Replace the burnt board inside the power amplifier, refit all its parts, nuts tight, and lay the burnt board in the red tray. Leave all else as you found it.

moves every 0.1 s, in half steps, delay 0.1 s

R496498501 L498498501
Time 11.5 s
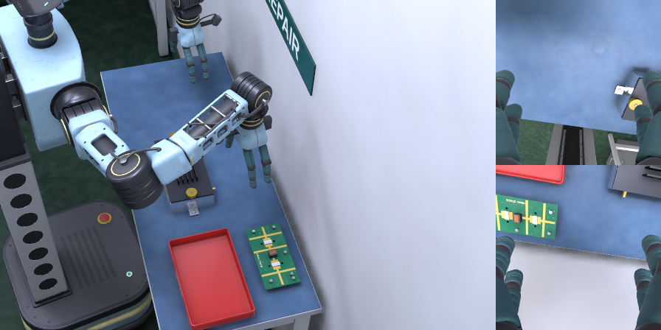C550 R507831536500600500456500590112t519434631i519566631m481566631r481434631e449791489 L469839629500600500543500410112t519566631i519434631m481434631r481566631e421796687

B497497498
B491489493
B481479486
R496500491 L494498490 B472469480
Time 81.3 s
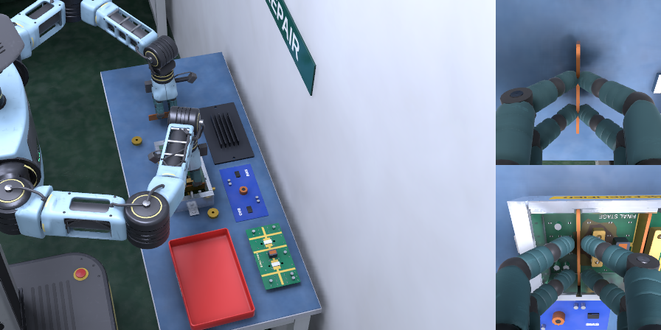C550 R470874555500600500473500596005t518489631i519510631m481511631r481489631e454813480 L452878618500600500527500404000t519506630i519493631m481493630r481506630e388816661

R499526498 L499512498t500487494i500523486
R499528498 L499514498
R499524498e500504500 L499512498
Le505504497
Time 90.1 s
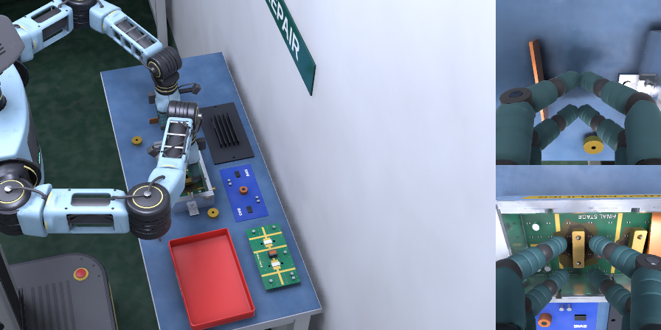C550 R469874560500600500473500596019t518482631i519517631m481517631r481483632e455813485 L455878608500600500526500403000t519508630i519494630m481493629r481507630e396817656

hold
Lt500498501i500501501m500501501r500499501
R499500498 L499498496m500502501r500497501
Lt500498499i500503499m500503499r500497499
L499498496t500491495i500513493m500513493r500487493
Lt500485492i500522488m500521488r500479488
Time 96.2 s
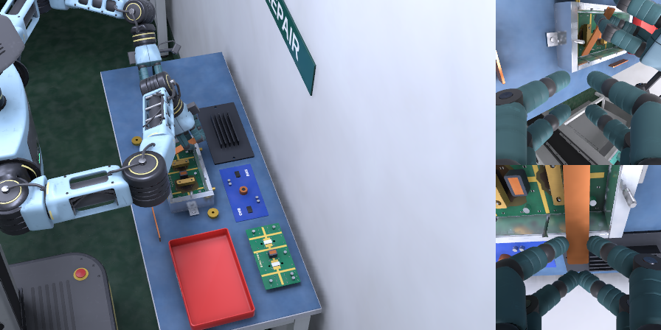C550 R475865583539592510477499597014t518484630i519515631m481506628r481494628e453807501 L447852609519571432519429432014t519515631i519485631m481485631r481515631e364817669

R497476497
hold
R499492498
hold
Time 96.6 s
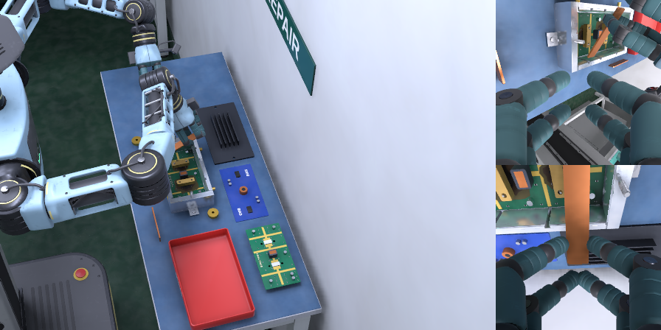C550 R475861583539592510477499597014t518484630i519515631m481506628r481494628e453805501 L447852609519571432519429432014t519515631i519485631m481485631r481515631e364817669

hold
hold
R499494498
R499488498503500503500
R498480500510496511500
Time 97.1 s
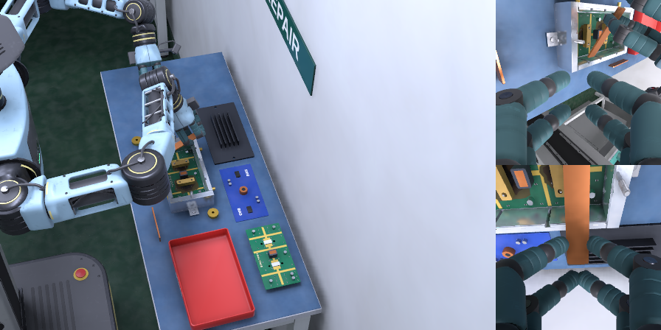C550 R475861583539592510477499597014t518484630i519515631m481506628r481494628e453805501 L447852609519571432519429432014t519515631i519485631m481485631r481515631e364817669

R498478501516494518500e505500470 L499500496
R497476505525488531500 L501500488
R496478509533486541500 L503500480
R495484513544482550500 L505500470
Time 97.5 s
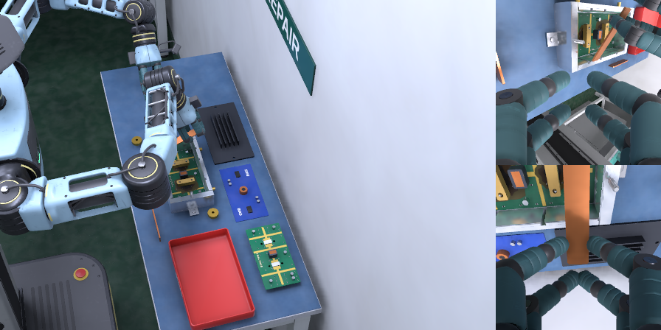C550 R474858584530594518475490596014t518484630i519515631m481506628r481494628e453805497 L447852608519571432519429432014t519515631i519485631m481485631r481515631e364817669

R494492515548480555500 L509500463
R492502517550478557500 L511500455
R492510517550478557500 L512500451
R491516518545482552500 L512500451
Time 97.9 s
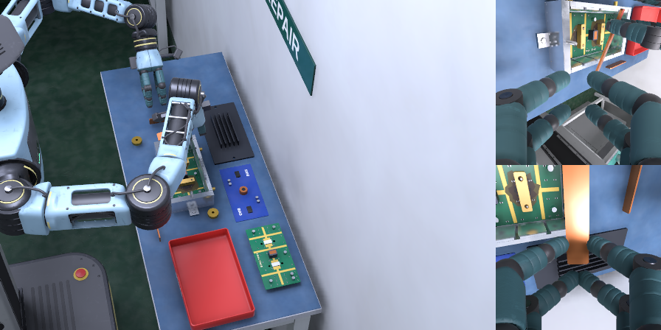C550 R473856587500591543473459587014t518484630i519515631m481506628r481494628e455814490 L449853603519571432519429432014t519515631i519485631m481485631r481515631e367818668

R492518517541484545500 L511500455
R491516512531488534500 L508500465e526498494
R492512508523492524500 L504500474
R495508505513496513500
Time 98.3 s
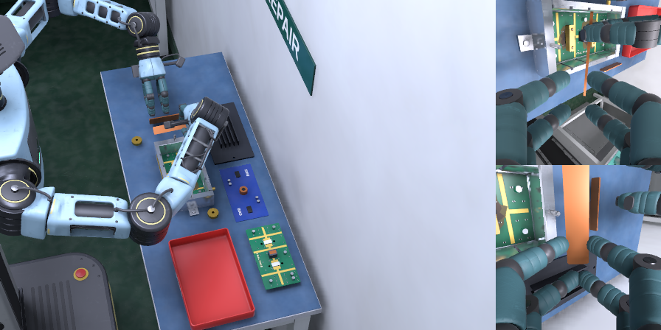C550 R471859591472574561479434572014t518484630i519515631m481506628r481494628e453826488 L451853596518571432519429432014t519515631i519485631m481485631r481515631e372818667

R496504501
L499498496
hold
hold
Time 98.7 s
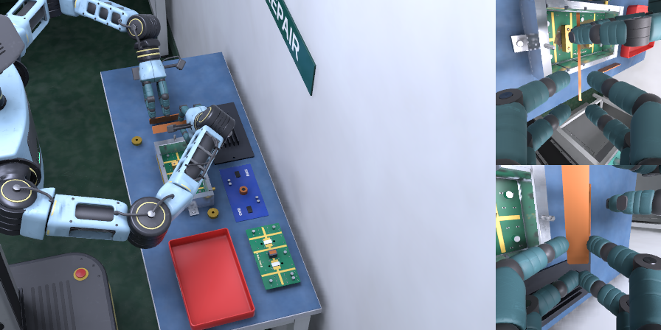C550 R470860592467569564482428568014t518484630i519515631m481506628r481494628e453829489 L451853594519571432519429432014t519515631i519485631m481485631r481515631e372818667

L502504492500496500500
L503508486500494502500
L505514481500494502500t500496499i500507498m500507498r500494498
L506518477t500501500i500499500m500499500r500501500
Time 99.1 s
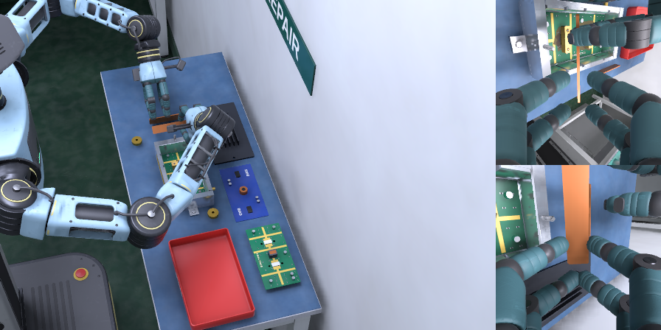C550 R470860592467569564482429568014t518484630i519515631m481506628r481494628e453829489 L451854594519571432520429432014t519515631i519485631m481485631r481515631e373818667

L506520477t500496499i500507498m500507498r500493498
L505518479t500502501i500498501m500498501r500502501
L504514484t500496499i500506498m500506498r500495498
L501510488t500497500i500502501m500502501r500498501
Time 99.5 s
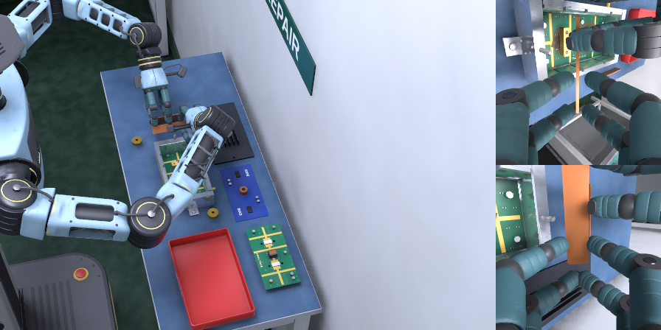C550 R470860592467569564482429568014t518484630i519515631m481506628r481494628e453829489 L453857590520571432522429433008t519513630i519489630m481489630r481511630e375819666

L500506492t500496500
L499504494i500501502m500501502
Lt500497501i500503501m500503501r500497501
Lt500497500i500504500m500504500r500496500
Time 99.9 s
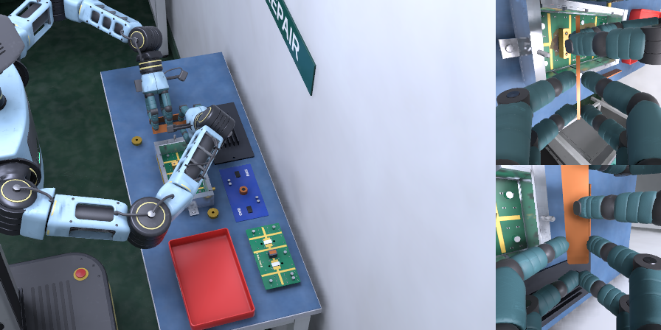C550 R470860592467569564482429568014t518484630i519515631m481506628r481494628e453829489 L453858589520571432522429433003t519510630i519491631m481491631r481510631e376820666

Lt500496500i500501500m500505500r500501500
Lt500497498i500506497m500506497r500495497
Lt500492496i500515493m500515493r500485493
Lt500486492i500523487m500521487r500477487
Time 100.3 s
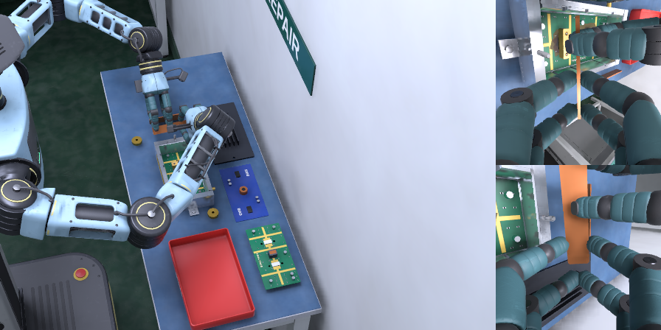C550 R470860592467569564482429568014t518484630i519515631m481506628r481494628e453829489 L453858589520571432522429433000t519508631i519492631m481493632r481509631e376820666

Li500523487m500522487r500476487
Lr500477487
L499498498
hold
Rt500506498i500489496m500495498r500505498
Rt500500501i500501500m500499500r500499500
Rt500498500i500502500m500502500r500498500
Rt500496500i500504500m500504500r500496500
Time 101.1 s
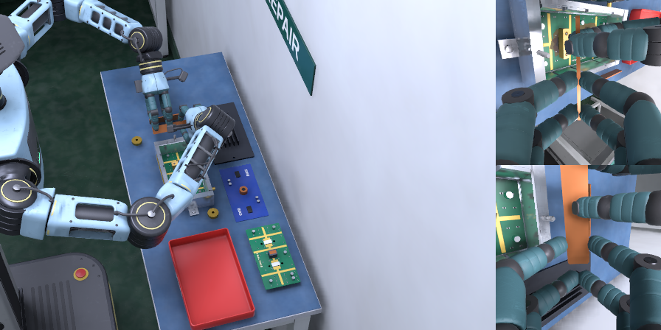C550 R470860592467569564482429568017t518483631i519516631m481507628r481493629e453829489 L453858589520571432522429433000t519507630i519493631m481494631r481507630e376820666

Rt500493500i500506500m500510501r500490501
Rm500512502r500488502
Rt500498500m500511502r500490502
Rr500493502
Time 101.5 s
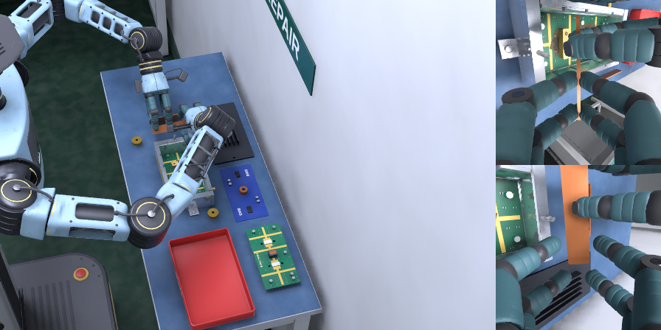C550 R470860592467569564482429568029t518477631i519522631m481516630r481483630e453829489 L453858589520571432522429433000t519507630i519493631m481494631r481507630e376820666

Rm500504501r500496501
hold
R499494494m500502501r500498500
R503488488
R507480481
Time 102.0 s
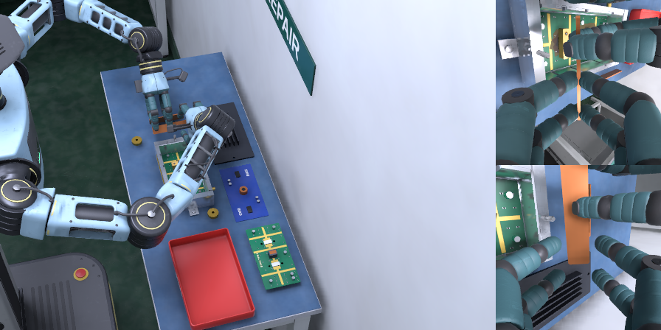C550 R470860592467569564482429568029t518477631i519523631m481522631r481478631e453829489 L453858589520571432522429433000t519507630i519493631m481494631r481507630e376820666

R510474474
R511476472498500500500t500505500i500495500m500495500r500505500 L498500500502500500500
R507486473493500496500 L497504503508500502500
R499502469482500489500t500501499i500497499m500497499r500502499 L497510512519500507500
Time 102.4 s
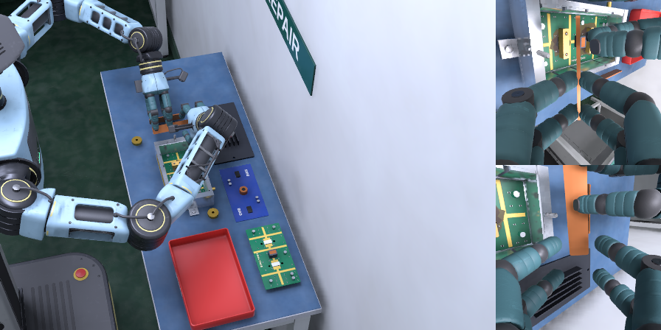C550 R472857588467569564482429568027t518478631i519522631m481522631r481478631e453827486 L453858589520571432522429433000t519507630i519493631m481494631r481507630e376820666

R494516457469502484500t500506498i500489496m500489496r500510497e506466485 L494518523533502510500
R490528440454504477500t500503499i500494498m500495498r500505498e507454481 L494528534548502514500
R486536422440504469500t500508498i500488496m500488496r500512496 L491540545564504517500
R485544410430506465500t500512496i500483493m500483493r500517493 L492548551575504520500
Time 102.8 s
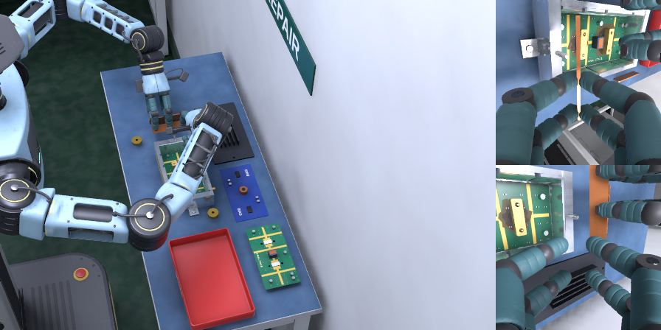C550 R472859582473580553478441577013t518484630i519513629m481513629r481486629e454823483 L452862592516581443524441423000t519507630i519493631m481494631r481507630e379818665

R486552406426506464500t500497502i500506503m500506503r500495503 L490554557581504522500
R486554412430506467500i500511504m500511504 L492554551576504518500
R489552427441504471500i500512504r500490504 L494552544562504515500
R492544449458502479500 L495544530543502510500e541492477
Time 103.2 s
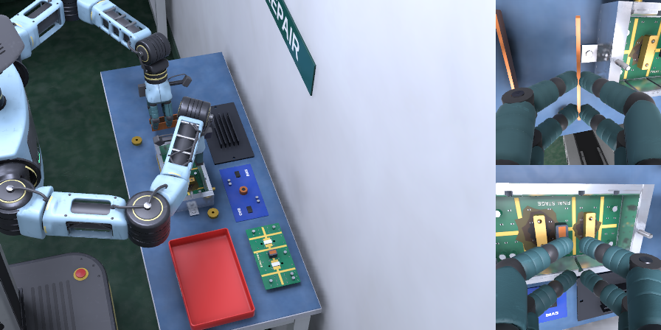C550 R470867567491598519473479594009t518486630i519511630m481512630r481488630e455815482 L451871602505598481526480406000t519507630i519493631m481494631r481507630e389815661

R495536470e501496515 L496536516525502506500
R495526486e500500508 L497524505
R497514495496500499500
hold
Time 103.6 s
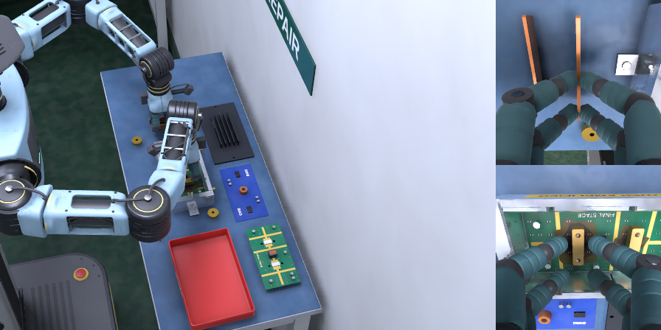C550 R469874560500600501473499596018t518483631i519517631m481517631r481483631e455814484 L451877606500600500526500403000t519507630i519494631m481494631r481507630e394814657

hold
hold
R498500500 L500500498500500502500t500488494r500478488
R498504500 L500502498t500489495i500521488m500520488r500479489
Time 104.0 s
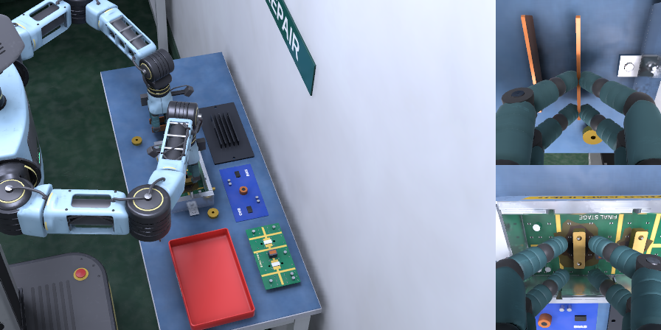C550 R469875560500600500473500596018t518483631i519517631m481517631r481483631e455814485 L450878606500600500525500403000t519507630i519494631m481494631r481507630e394814657

R498516500500502500500 L500508500i500520488r500480489
R498524500 L500514500500500502500i500520489m500519489r500481490
R498528500 L500514500t500489495i500519489
R498524500t500505500i500496500m500496500r500506500 L499512498t500492496i500515492m500514492r500485493
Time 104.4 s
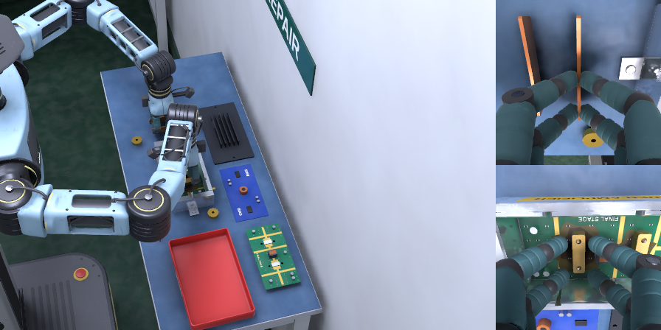C550 R469877560500600500474500596018t518483631i519517631m481517631r481483631e455815485 L451880606498600500525500403000t519507630i519494631m481494631r481508630e395815657

R498516500 L499508498t500497499i500505498m500505498r500495498
Rt500506500i500496500m500496500r500506500 Lt500501500i500499500m500499500r500501500
R499504498t500501499i500496500m500496500r500501499 Lt500503500i500497500m500497500r500503500
Rt500503499i500498499m500497499r500504498 Lt500504500i500496500m500496500r500505500
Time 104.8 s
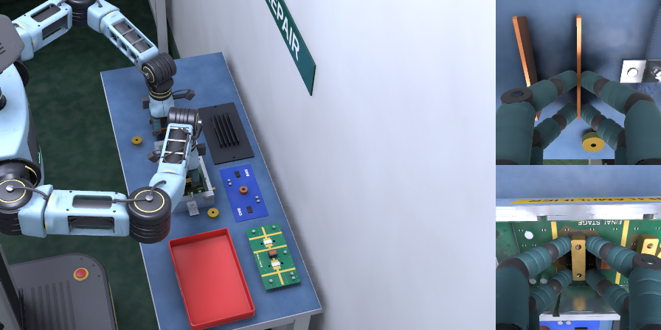C550 R469880560500600500474500597010t518487632i519514631m481514631r481487632e455817485 L451881606498600500525500403001t519509630i519492631m481492631r481509631e395816657

R498502500t500507497i500490496m500490496r500512495
Rt500512495i500484492m500484492r500519492 Li500496500m500496500r500502500
Rt500513494i500482491m500482491r500520490 Lt500502500r500501500
Rr500519491 Lm500497500r500501500
hold
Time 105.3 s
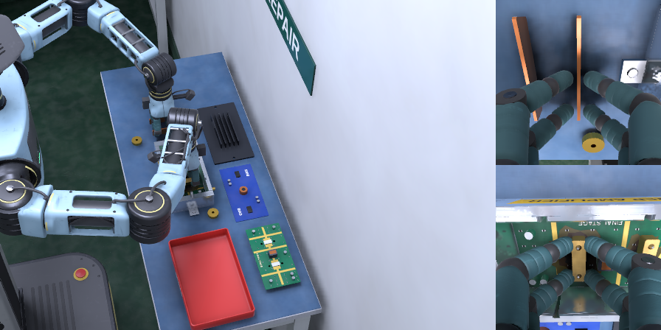C550 R469880560500600500474500597007t518489630i519512630m481512630r481489631e455817485 L451881606498600500525500403010t519513630i519487631m481487631r481513631e395816657

Lt500501501i500499500
L498500501
hold
hold
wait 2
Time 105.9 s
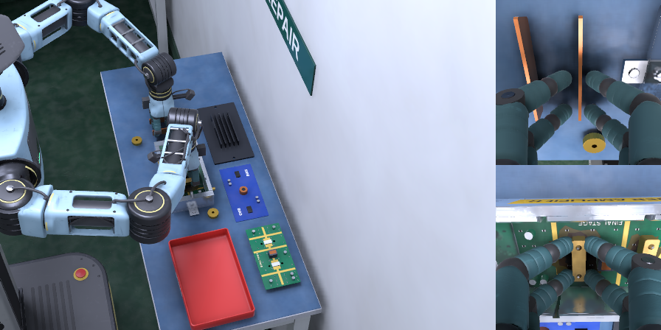C550 R469880560500600500474500596007t518489630i519512630m481512630r481489631e455817485 L451881606498600500525500403012t519514631i519486631m481486631r481514631e395816657

R498488500 L498488500
R499472498 L498476500
R498442493 L499454496
R496418483 L503434488t500504500i500496500m500496500r500504500
R497402452e498454456 L512418466e512482495
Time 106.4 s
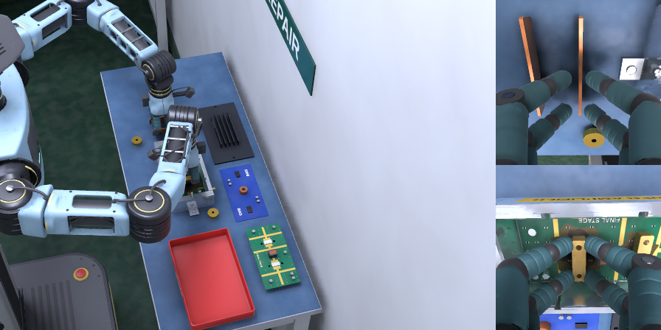C550 R469877560500600500474500596007t518489630i519512630m481512630r481489631e455815485 L451878606498600500525500403012t519514631i519486631m481486631r481514631e394815657

R497402419 L525416440500500498500i500497500m500497500
R496426388e492470438 L538434412e567474444
R497462368e473486380 L547458392500498498500
R496514365 L549490382
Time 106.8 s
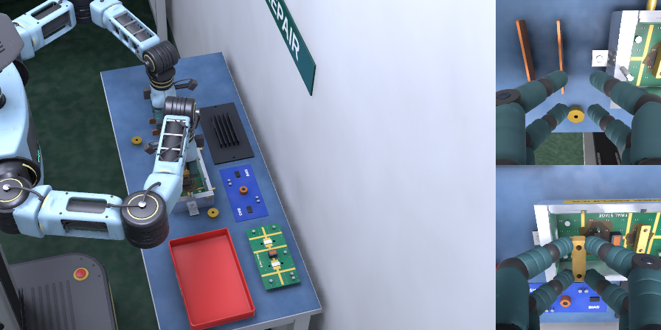C550 R468862550500600500474500596007t518489630i519512630m481512630r481489631e454809474 L454866599499600500525500403019t519518631i519483631m481482631r481517631e400811653

R495556377 L549514384500498498500
R495588410 L539540407
R495598443 L529556433
R496584472 L515556463
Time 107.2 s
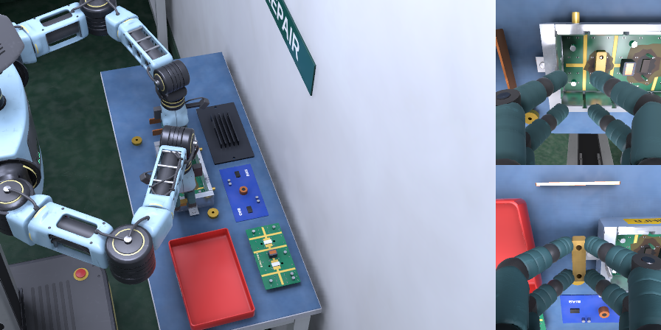C550 R468867530500600501474499597007t518489630i519512630m481512630r481489631e448811456 L462866581499600500526501404020t519518631i519482631m481482631r481518631e413810639

R497560489 L506546483
R497534497 L499528496
hold
hold
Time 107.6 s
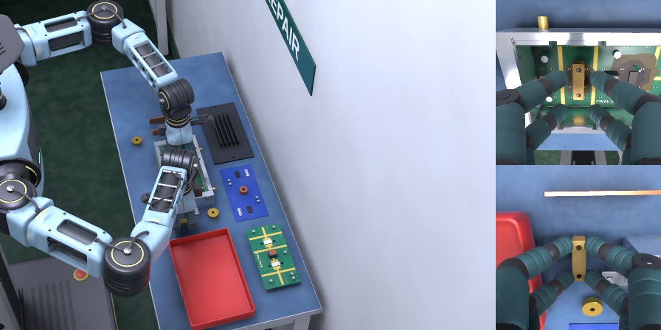C550 R468879526500600500474500596007t518489630i519512630m481512630r481489631e446816453 L464874576499600500526500404020t519518631i519482631m481482631r481518631e415813634

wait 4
R498498501t501511495m500481491
L498500501
hold
R498498501
hold
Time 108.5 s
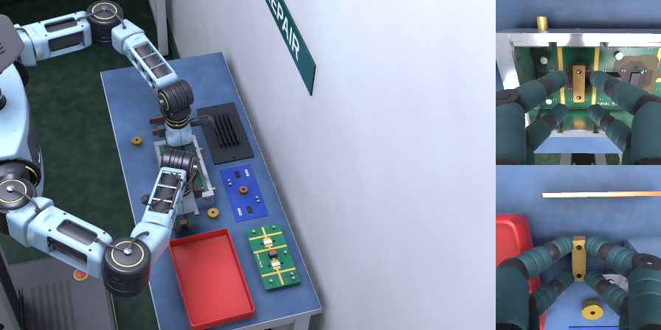C550 R468880527500600500474500597007t519489630i519512630m481512630r481489631e446816453 L464875576500600500526500404020t519518631i519482631m481482631r481518631e415814635

hold
R498500501 L500500502
R500504502 L500504500500498500500
R500510502 L500514500
R500514500 L500524500
R498514500 L498526500
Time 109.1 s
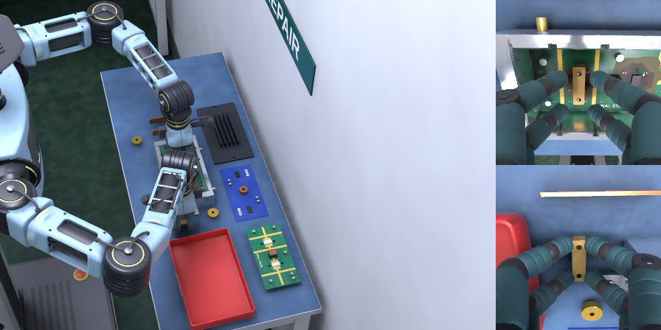C550 R468880527500600500474500597007t519489630i519512630m481512630r481489631e446816454 L464876576500600500527500404020t519518631i519482631m481482631r481518631e415814634

R498512500t500508497i500486494m500486494r500514494 L498524501t500494500i500505500m500505500r500496500
R498508501t500503499i500495498m500495498r500505498 L498516501500500498500
R498504501t500499500i500501500m500501500r500499500 Lt500494500i500505500m500505500r500496500
R498502501t500497500i500503500m500503500r500497500 L498504500t500496500i500505500m500505500r500496500
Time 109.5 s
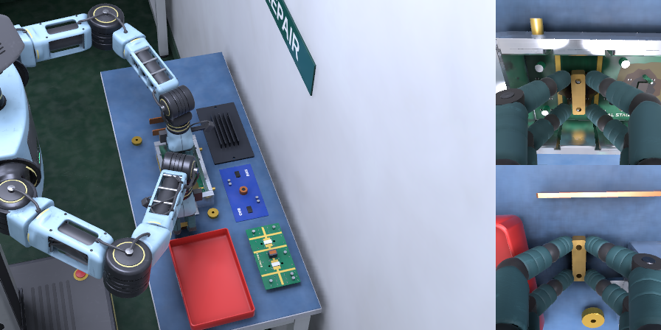C550 R468883527500600500474500596009t519488631i519513630m481513631r481488631e446817454 L465880576500600500527500404011t519513632i519486631m481486631r481515631e415816634

Rt500496500i500503500m500503500r500496500 Lt500499500i500500499m500501500r500498501
Rr500497500 Lt500494498i500508497m500507497r500493498
Ri500501500 Lt500489495i500515493m500515493r500486494
Rm500501500r500498500 Lt500486493i500521490m500520490r500481490
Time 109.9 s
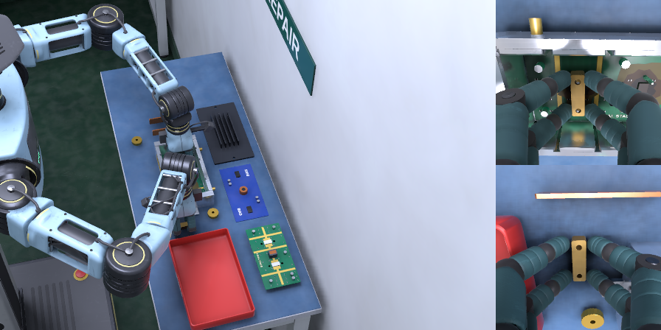C550 R468883527500600500474500596015t519484631i519516630m481516631r481486630e446818454 L464880576500600500527500404009t519512632i519487631m481488631r481513631e415816634

Rr500497500 Lr500482491
R498492500m500501500 L498494501
R498482500 L498484501i500520491
R498458501e502480500 L497464503t500488495
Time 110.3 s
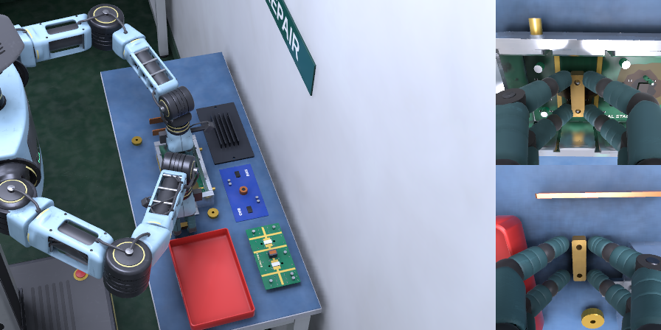C550 R468882527500600500474500597016t519484631i519516630m481517631r481483630e446818454 L465880576500600500527500404007t519511631i519487631m481488631r481512631e415816634

R499428506500500498500t500499500i500501500e503468503 L495440505
R499408522501500494500t500497500i500503500m500502500r500498500e509462513 L487420520
R500398549503500486500e515460530 L476408541
R501414582505498479500e526462562 L461412569
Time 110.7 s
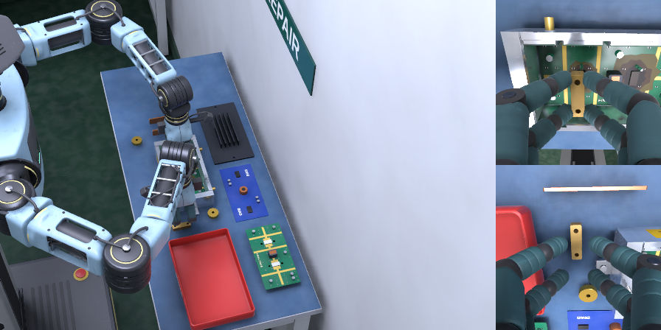C550 R468871528502600501474499597019t519482631i519518631m481518631r481482631e447813454 L464870577500600500527500404007t519511631i519487631m481488631r481512631e415813636

R501442613507500471500 L449428593
R502478634510500465500i500501501m500501501 L441448607
R502508645511500464500 L437466614500502502500
R502532636511500464500m500501500 L439484609
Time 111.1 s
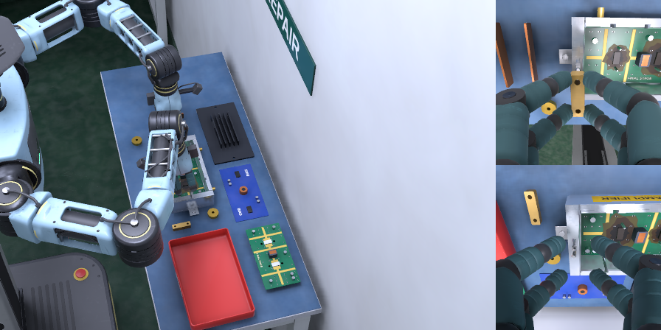C550 R469863546517598504474500596022t519481631i519519631m481519631r481481631e451808466 L456859592501600500527500404007t519511631i519487631m481488631r481512631e406808647

R501546622510498467500 L446500596
R500550593509498473500 L458512572
R500546558 L473522543
R500536525 L488522518
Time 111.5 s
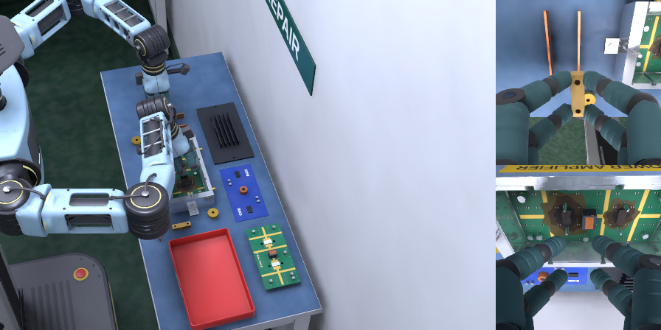C550 R470869566534594508473501596023t519481631i519520631m481520631r481481631e455811483 L448859607501600499526499404007t519511631i519487631m481488631r481512631e393809658

Le498500501
R499510498502500499500 L499506498
R499502498
hold
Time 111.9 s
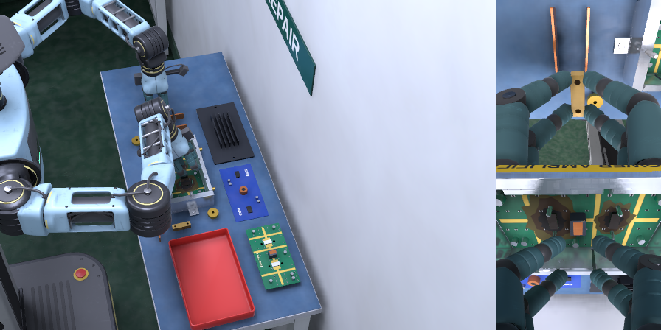C550 R471873568536593510473500596023t519481631i519520631m481520631r481481631e455813486 L447862608500600500526500404007t519511631i519487631m481488631r481512631e391809660

hold
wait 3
R499500496 L499498496
hold
hold
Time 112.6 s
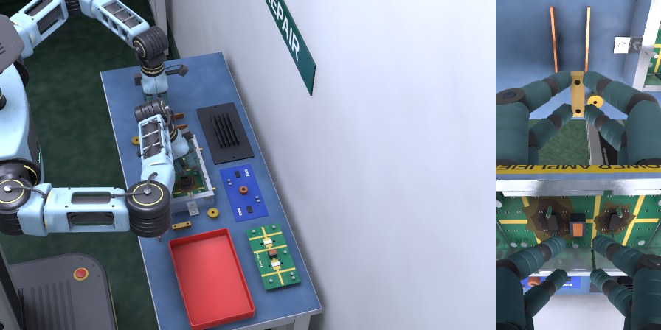C550 R471873568536593510473500596023t519481631i519520631m481520631r481481631e455813486 L447862608500600500526500404007t519511631i519487631m481488631r481512631e391809660

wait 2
R500500500
R500504500
R500514500
R498524500
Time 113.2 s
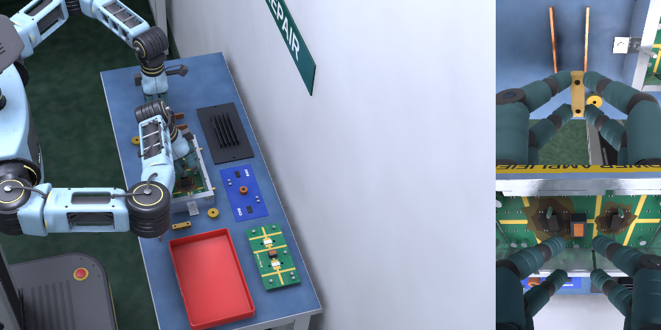C550 R471873567536593510473500596023t519481631i519520631m481520631r481481631e455813486 L447862608500600500526500404007t519511631i519487631m481488631r481512631e391809659

R498526500502500499500
R499524498t500504500i500494499m500496500r500504500
R499516498
R499510498i500494500m500496501
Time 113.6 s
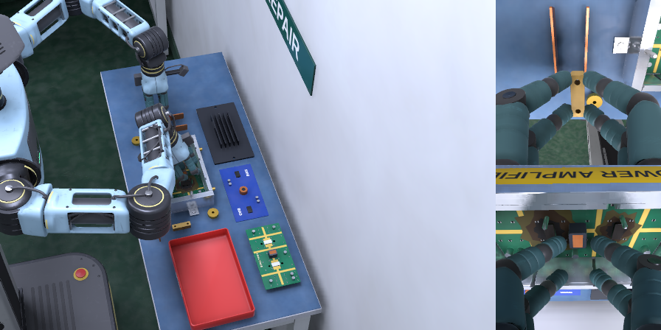C550 R471878568536593511473500596018t519483631i519517631m481518631r481483631e455815486 L447862608500600500526500404007t519511631i519487631m481488631r481512631e391809659

R498504500500500500500t500504500i500495500m500496500r500504500
Rt500499500i500501500m500495500
Ri500501500m500495500r500504501
Rt500499500m500496500r500504500
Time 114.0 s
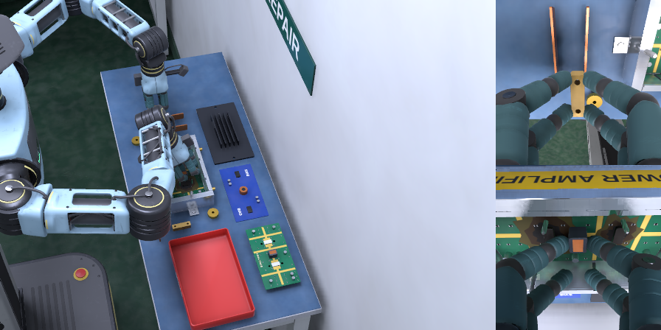C550 R471879568536593511473499596015t519484631i519515631m481513631r481487631e455816486 L447862608500600500526500404007t519511631i519487631m481488631r481512631e391809659

Rt500503500i500494499m500497499r500502499
Rt500508498i500487496m500491496r500508496
R499492498t500501500i500499500m500499500r500500501
R499482498t500504498i500494497m500495498r500505498
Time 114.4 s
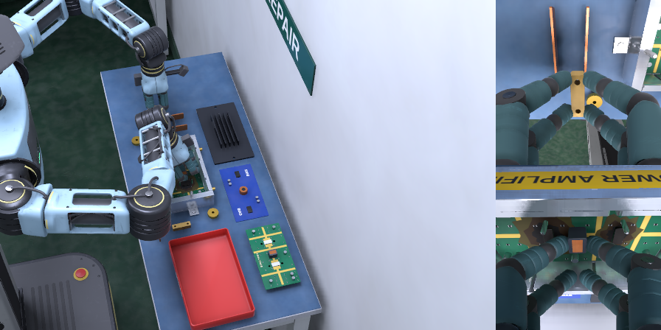C550 R471879568536593511473500596012t519485631i519513631m481509630r481491630e455816486 L447862608500600500526500404007t519511631i519487631m481488631r481512631e391809659

R499464498t500508497i500487494m500490496r500510496
R499444498t500511496i500482492m500486493r500515493
R499428498e500462498 Le502502499
R499416498t500511496m500487494
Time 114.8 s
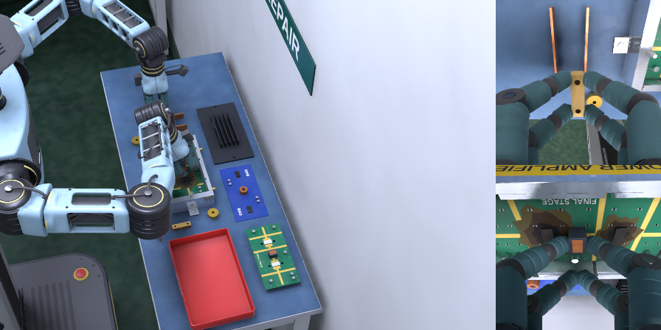C550 R471873567536593511473499596011t519486630i519513631m481505629r481494629e455814486 L448862608500600500526500404007t519511631i519487631m481488631r481512631e391809659

R499412494
R502412482
R510422457
R519438422
